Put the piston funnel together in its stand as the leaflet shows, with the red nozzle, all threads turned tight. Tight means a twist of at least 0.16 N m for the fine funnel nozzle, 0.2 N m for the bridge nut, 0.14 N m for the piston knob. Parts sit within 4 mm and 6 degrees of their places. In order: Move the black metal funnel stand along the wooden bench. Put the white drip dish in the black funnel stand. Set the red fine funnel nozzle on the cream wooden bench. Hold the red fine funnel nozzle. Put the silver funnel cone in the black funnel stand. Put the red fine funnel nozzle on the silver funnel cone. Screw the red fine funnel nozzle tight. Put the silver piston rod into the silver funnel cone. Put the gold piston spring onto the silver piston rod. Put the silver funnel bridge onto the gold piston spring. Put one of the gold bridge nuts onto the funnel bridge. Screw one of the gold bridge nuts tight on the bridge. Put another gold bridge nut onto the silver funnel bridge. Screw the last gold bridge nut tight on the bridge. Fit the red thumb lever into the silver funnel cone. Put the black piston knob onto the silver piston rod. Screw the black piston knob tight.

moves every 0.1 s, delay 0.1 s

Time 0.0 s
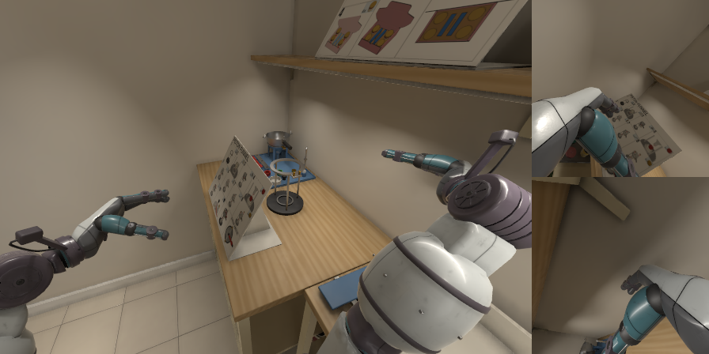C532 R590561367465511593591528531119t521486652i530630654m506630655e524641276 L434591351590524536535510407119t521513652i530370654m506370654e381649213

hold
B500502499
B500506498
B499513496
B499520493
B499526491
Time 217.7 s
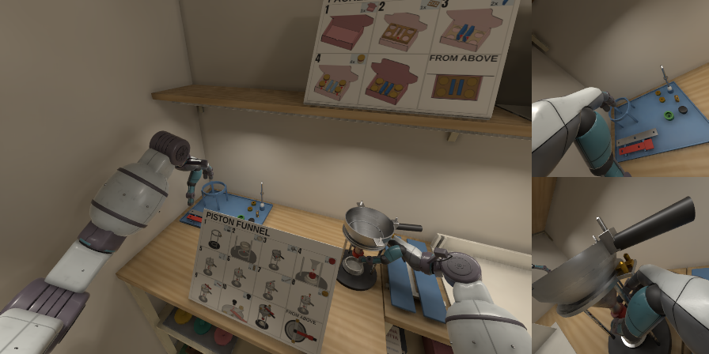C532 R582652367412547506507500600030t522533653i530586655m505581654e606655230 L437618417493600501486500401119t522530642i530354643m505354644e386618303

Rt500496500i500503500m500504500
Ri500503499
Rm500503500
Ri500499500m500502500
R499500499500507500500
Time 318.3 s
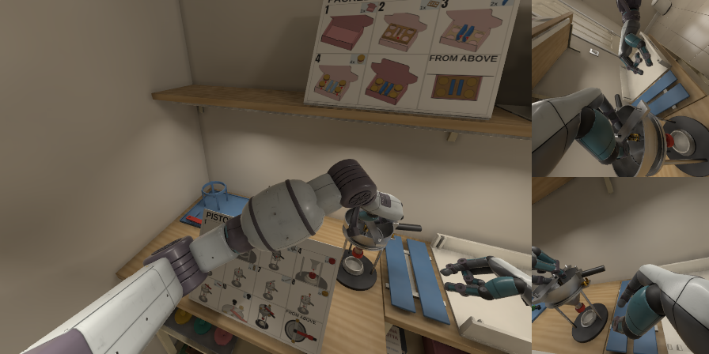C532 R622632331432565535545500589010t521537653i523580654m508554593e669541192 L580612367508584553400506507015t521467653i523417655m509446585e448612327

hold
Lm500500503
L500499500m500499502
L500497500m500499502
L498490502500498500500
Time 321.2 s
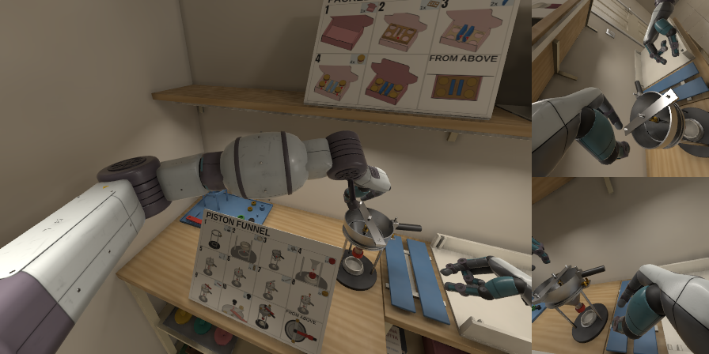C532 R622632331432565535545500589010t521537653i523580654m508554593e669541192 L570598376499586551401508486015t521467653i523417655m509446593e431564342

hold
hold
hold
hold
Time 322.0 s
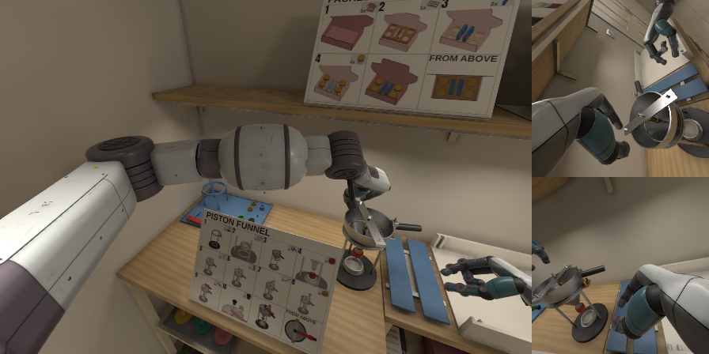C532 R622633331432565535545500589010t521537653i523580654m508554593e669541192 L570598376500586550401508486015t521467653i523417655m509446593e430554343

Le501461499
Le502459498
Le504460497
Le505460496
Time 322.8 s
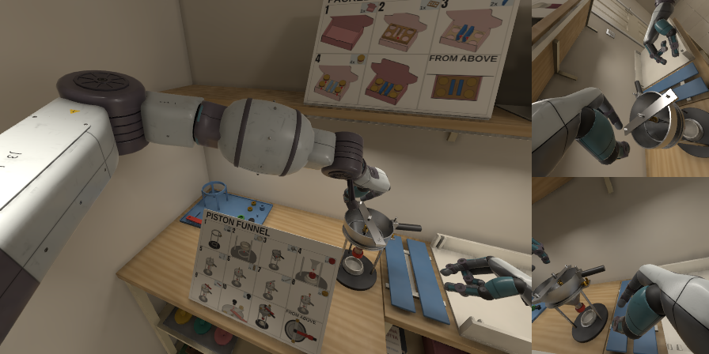C532 R622632331432565535545500589010t521537653i523580654m508554593e669541192 L570598376499586551401508486015t521467653i523417655m509446593e433524341

Le513461489
Le514463489
Le516466489
Le512473490
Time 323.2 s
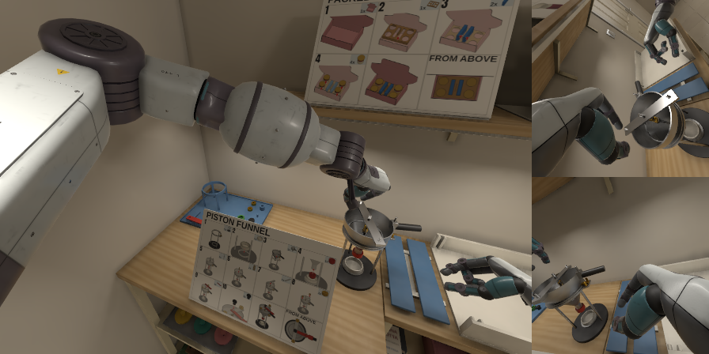C532 R622633331432565535545500589010t521537653i523580654m508554593e669541192 L570598376500586551401508486015t521467653i523417655m509446593e438509337

hold
hold
hold
hold
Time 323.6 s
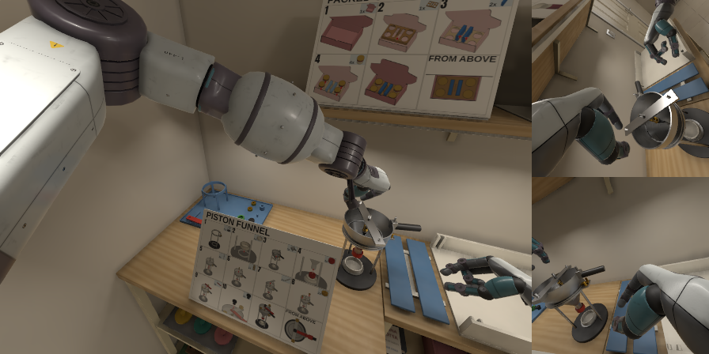C532 R622633331432565535545500589010t521537653i523580654m508554593e669541193 L570598376500586550401508486015t521467653i523417655m509446593e442503335

hold
L497498502499497499500
L493495505499493499500e491507503
L488491509498488498500e486511504
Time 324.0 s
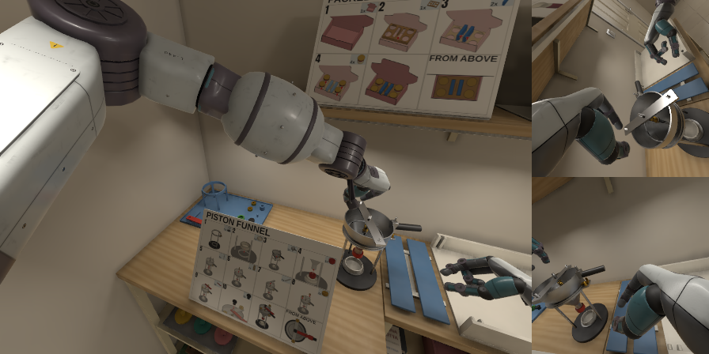C532 R622633331432565535545500589010t521537653i523580654m508554593e669541192 L569598376499587550402508485015t521467653i523417655m509446593e441503334

L485490512497484498500e488510503
L486489512498482498500e495503501
L489492509498482498500e501500500
L491496507498481498500e505499500
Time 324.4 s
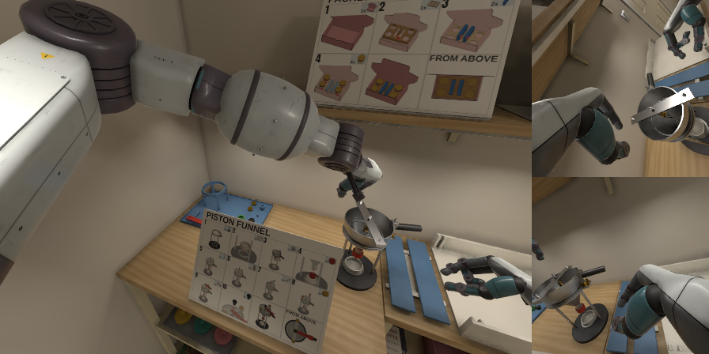C532 R622632331432565535545500589010t521537653i523580654m508554593e669541192 L564594380492588546407510465015t521467653i523417655m509446593e437506335

L492492507498481498500
L491494507498481498500
L490495507498481498500
L489495508498481498500e509495499
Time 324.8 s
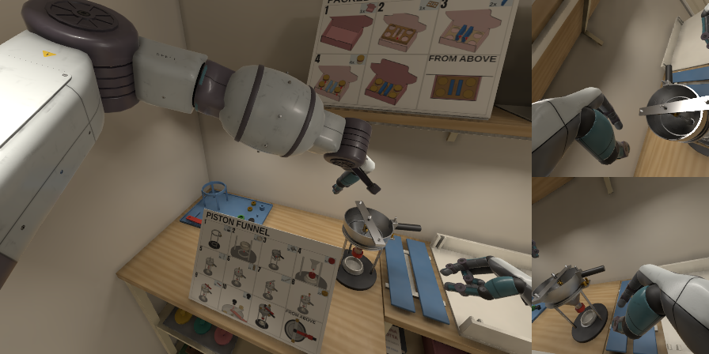C532 R622633331432565535545500589010t521537653i523580654m508554593e669541193 L559591383484590540420512441015t521467653i523417655m509446593e438506336

L489495508498481498500e510494498
L490496508498481498500e510496499
L490497508497481498500e510499500
L489500509497481499500e510501501
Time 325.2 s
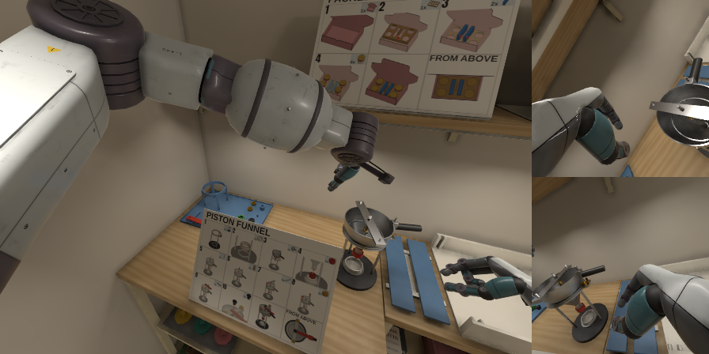C532 R622632331432565535545500589010t521537653i523580654m508554593e669541192 L555589386478592531439512422015t521467653i523417655m509446593e442504335

L488501511498481498500e509501501
L487502512499482497500e507502501
L484507515499482497500e504506502
L479512519500482495500e498510504
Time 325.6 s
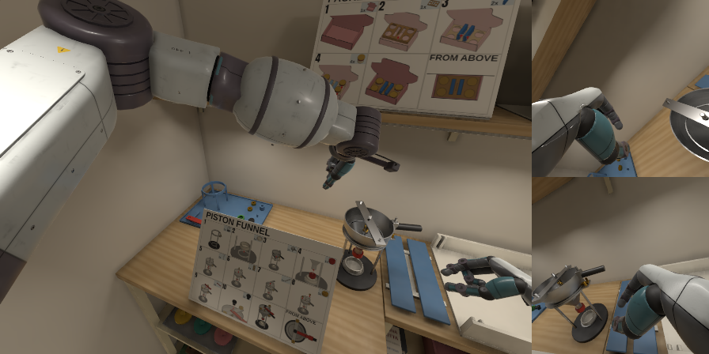C532 R622632330432565535545500589010t521537653i523580654m508554593e669541192 L550590390475594522463511408015t521467653i523417655m509446593e444505335

L474519524502482494500e493514505
L471526528503482493500e490520507
L471527531503483493500e490522507
L470532531502483493500e491525508
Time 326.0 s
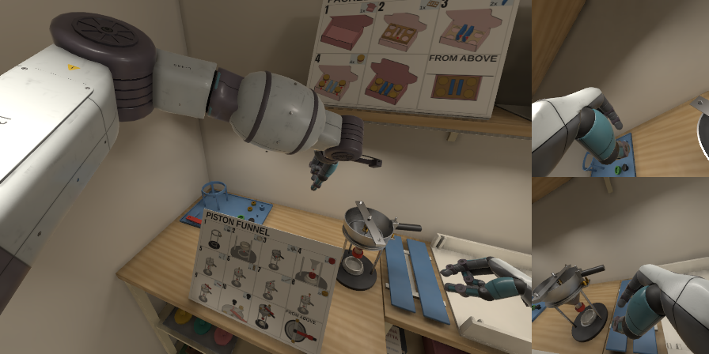C532 R622632331432565535545500589010t521537653i523580654m508554593e669541192 L540596399478596517488514402015t521467653i523417655m509446593e442510337

L471535530502482493500e492527508
L472531531503482493500e494526506
L472532531503483493500e494526506
L471533530504483493500e494527505
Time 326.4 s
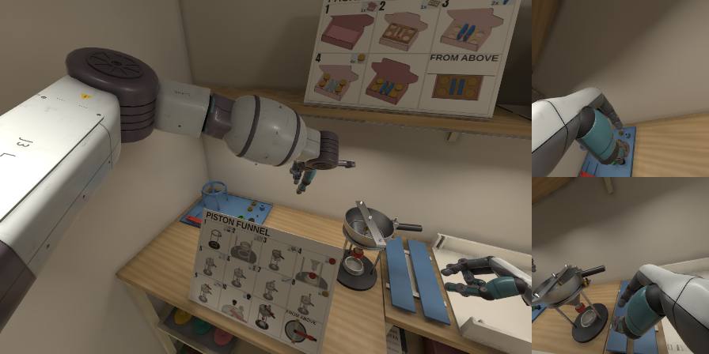C532 R622632331432565535545500589010t521537653i523580654m508554593e669541192 L529610411485598514515517403015t521467653i523417655m509446593e438521340

L470535530503482493500e495529505
L471531531503482493500e496528504
L471532531503483493500e498528504
L471535529503483493500e499530504
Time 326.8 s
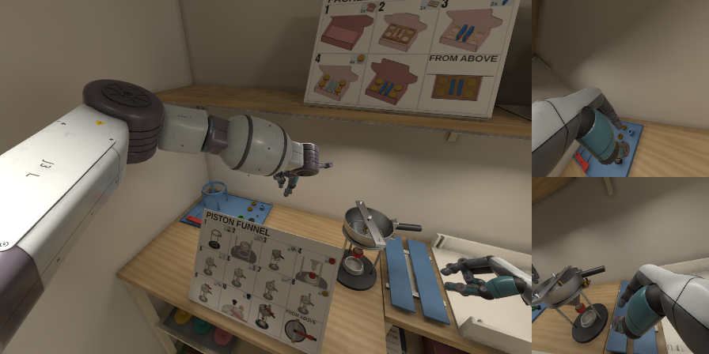C532 R622632331432565535545500589010t521537653i523580654m508554593e669541192 L517622425492599515540517410015t521467653i523417655m509446593e436532342

L471532530504483493500e500529502
L472532530503483493500e502531502
L472533530503482493500e505532502
L472534529503482492500e507532501
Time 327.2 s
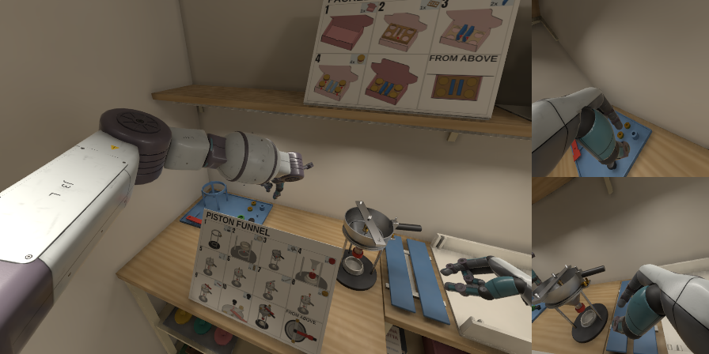C532 R622632331432565535545500589010t521537653i523580654m508554593e669541192 L505636437498599517562515423015t521467653i523417655m509446593e436545344

L472533530504483493500e510532500
L471531530504483493500e513532499
L472534528503483493500e517535498
L476529526503485493500e519532498
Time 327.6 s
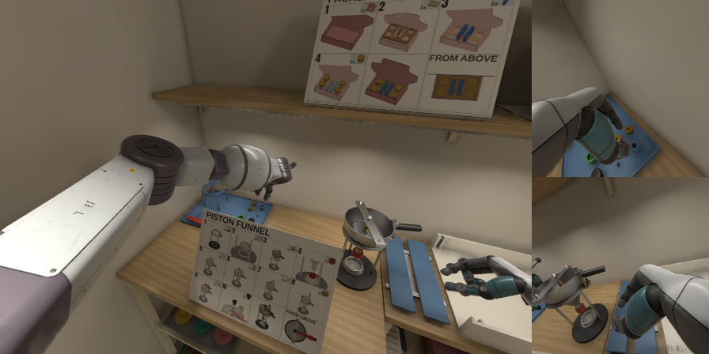C532 R622632331432565535545500589010t521537653i523580654m508554593e669541192 L494649450504598521581509442015t521467653i523417655m509446593e440558344

L481523522503487495500e519526497
L487516514502492497500e515519498
L493510507501495498500
hold
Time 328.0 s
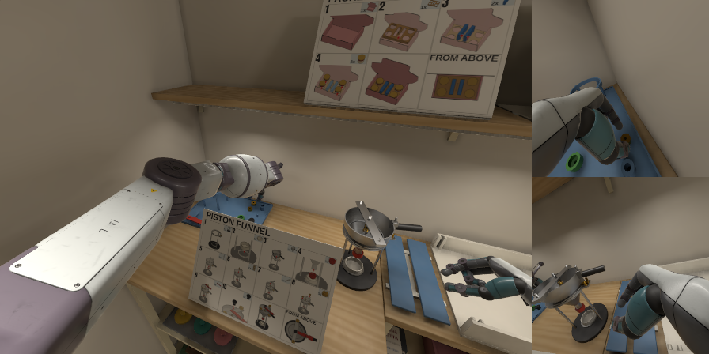C532 R622633330432565534545500589010t521537653i523580654m508554593e669541192 L486660458508597524590503458015t521467653i523417655m509446593e447569342

hold
hold
hold
L500500501
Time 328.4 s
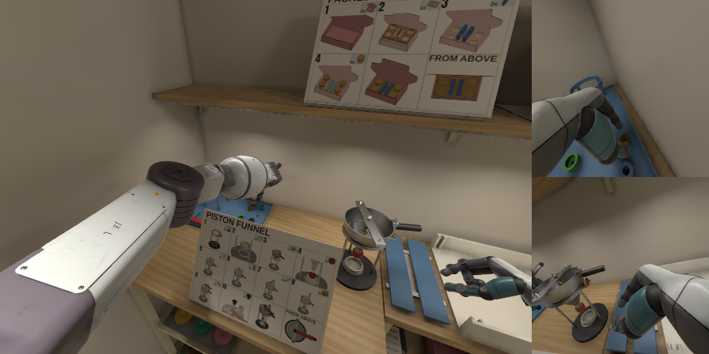C532 R622632331432565535545500589010t521537653i523580654m508554593e669541192 L485660460508597525591503459015t521467653i523417655m509446593e449570342

hold
L500502500
L500503501
L499507501
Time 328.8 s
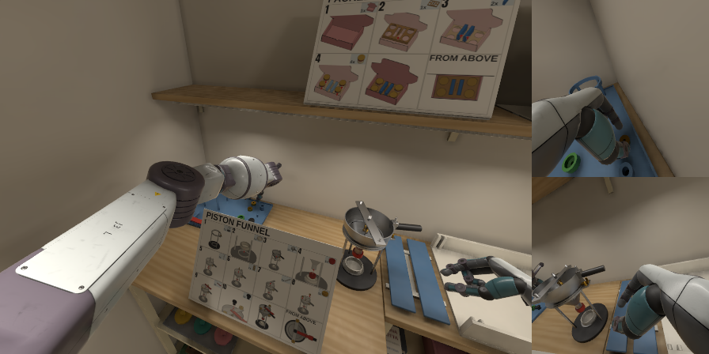C532 R622632331432565535545500589010t521537653i523580654m508554593e669541192 L485660460508597525591503459015t521467653i523417655m509446593e449570342

L499510501
L499512500
L499511501
L500509500
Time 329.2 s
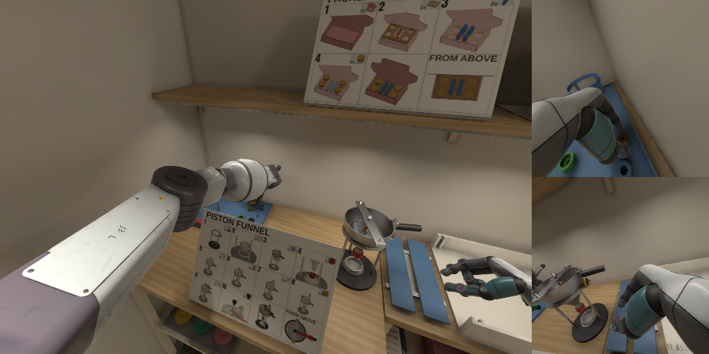C532 R622632331432565535545500589010t521537653i523580654m508554593e669541192 L485664460508597524591503459015t521467653i523417655m509446593e450573342

L501508500
hold
L500501500
hold
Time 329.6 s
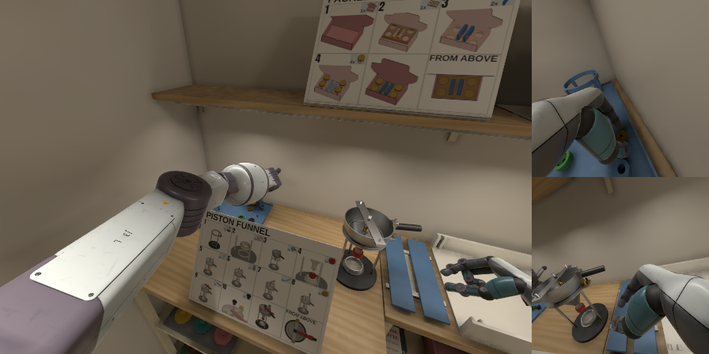C532 R622632331432565535545500589010t521537653i523580654m508554593e669541192 L485667460508597525591503459015t521467653i523417655m509446593e452576341

hold
hold
Lt500497500i501504500
Lt500496500i501506500
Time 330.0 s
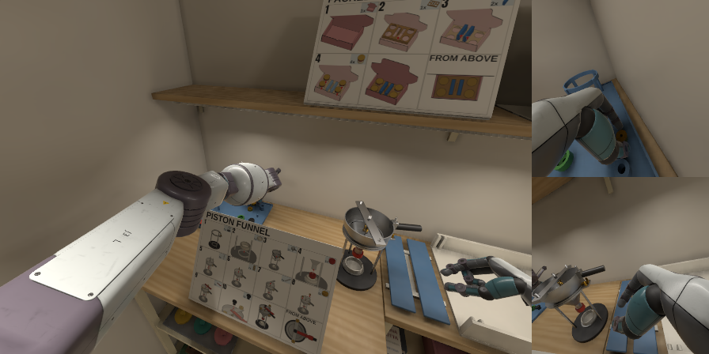C532 R622632331432565535545500589010t521537653i523580654m508554593e669541192 L485667460508597525591503459015t521467653i523417655m509446593e452576341

Lt500496500i501506500
Lt500496500i501506500
Lt500499500i500502500
Lt500496499i500505498m500500497
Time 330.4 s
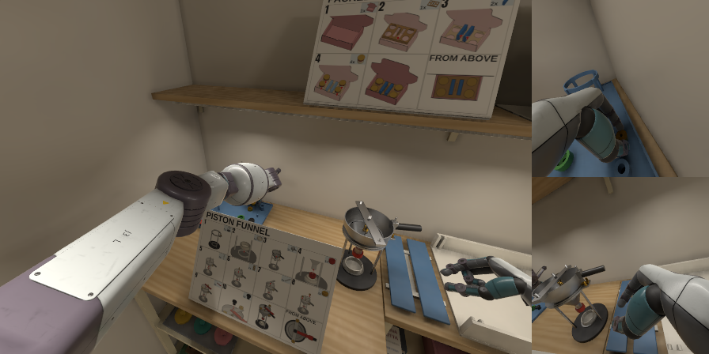C532 R622632331432565535545500589010t521537653i523580654m508554593e669541192 L485667460508597525591503459010t522464653i524423656m509446593e452576341

Lm500501496
Lt500493499i501506499
Li501506499m500500496
L500500500m500500496
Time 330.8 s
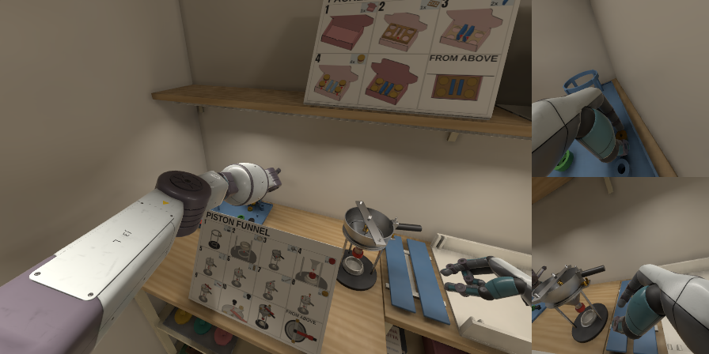C532 R622632331432565535545500589010t521537653i523580654m508554593e669541192 L485667460508597525591503459008t521464653i524423655m509447589e452576341

Lt501495499m500500496
L500499500
L500496500m500499497
L500490500
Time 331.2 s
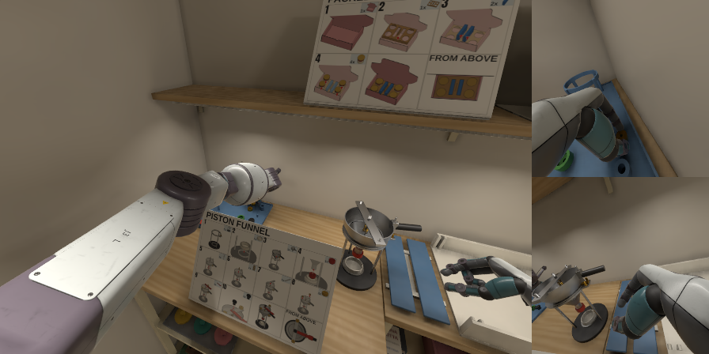C532 R622632331432565535545500589010t521537653i523580654m508554593e669541192 L485667460508597525591503459008t522464654i524423655m509446585e452576341

L500484500
L500483500
L499487500
L500492500e498492502
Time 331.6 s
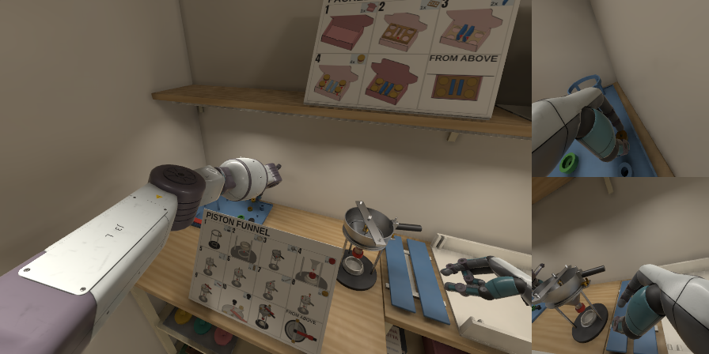C532 R622632331432565535545500589010t521537653i523580654m508554593e669541192 L485661460508597525591503459009t522464654i524423655m509445583e449572342

hold
hold
hold
hold
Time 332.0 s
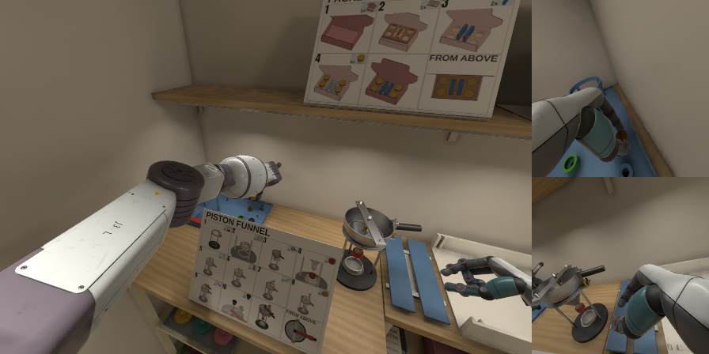C532 R622632331432565535545500589010t521537653i523580654m508554593e669541192 L485660460508597525591503459009t522464654i524423655m509445583e449570342

L504495494500502500500
L510491487500505500500
L519483476500508500500
L525479467500511500500e470471502
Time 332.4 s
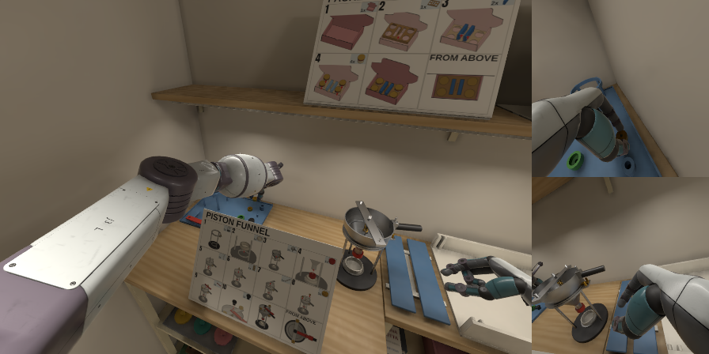C532 R622632331432565535545500589010t521537653i523580654m508554593e669541192 L488657456509596525589503455009t522464654i524423655m509445583e445567343

L530476461500513500500e471469501
L531475460499513500500e475471500
L531476460498513500500e479474499
L531476461498514499500e483475498
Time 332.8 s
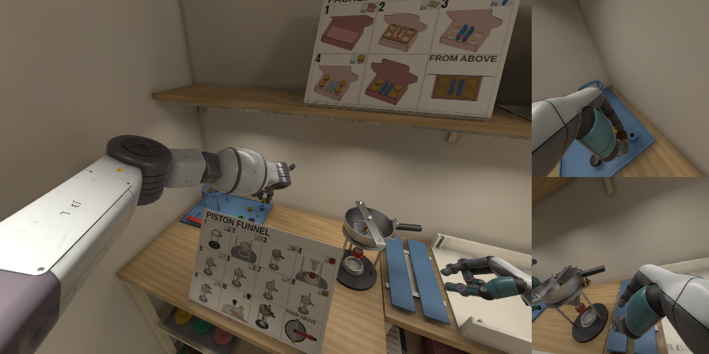C532 R622632331432565535545500589010t521537653i523580654m508554593e669541192 L500648441512596524580504440009t522464654i524423655m509445583e434556343

L532474461499514499500e486476498
L531474461499514500500e489478498
L532476460498514500500e492481499
L532474461499513499500e494479498
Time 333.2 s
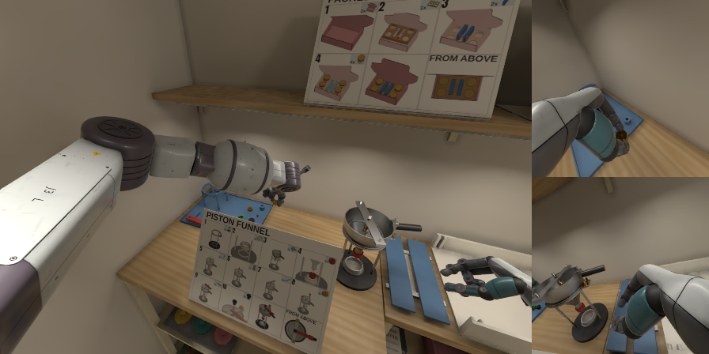C532 R622633331432565534545500589010t521537653i523580654m508554593e669541192 L512638425516597520567504426009t522464654i524423655m509445583e428546343

L532474461499513499500e496479498
L531475461499514500500e498481498
L531475461499514500500e500482498
L532474461499514500500e501482498
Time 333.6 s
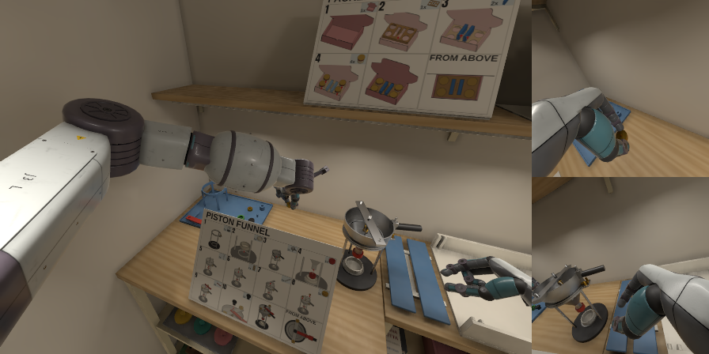C532 R622632330432565534545500589010t521537653i523580654m508554593e669541192 L525628408520597517552504415009t522464654i524423655m509445583e426538342

L532475461499514500500e504483498
L532475461499513500500e505484498
L532473462499513499500e506482498
L532475461499514500500e507483498
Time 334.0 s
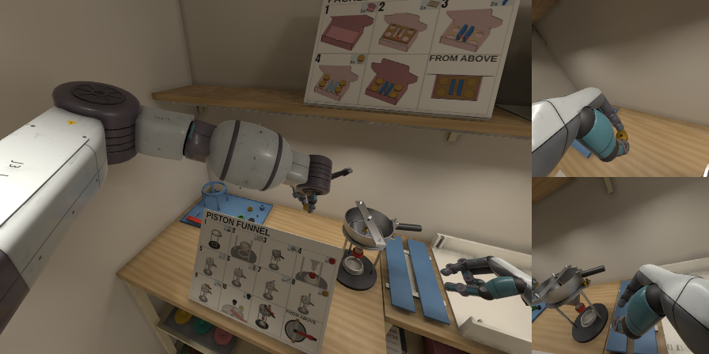C532 R622632331432565535545500589010t521537653i523580654m508554593e669541192 L538617392523597513535504407009t522464654i524423655m509445583e427531341

L532477461499514500500e509485499
L533475461499514500500e511484498
L534480460499513500500e514487499
L535483461499513499500e517489499
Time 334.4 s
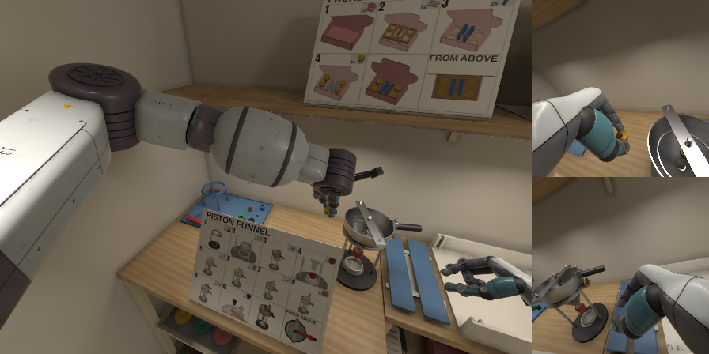C532 R622632331432565534545500589010t521537653i523580654m508554593e669541192 L551608375524597507516503401009t522464654i524423655m509445583e431524340

L537489460499511499500e523492500
L538493461499510500500e528495501
L538498460499509500500e532498501
L537500463499508500500e532501501
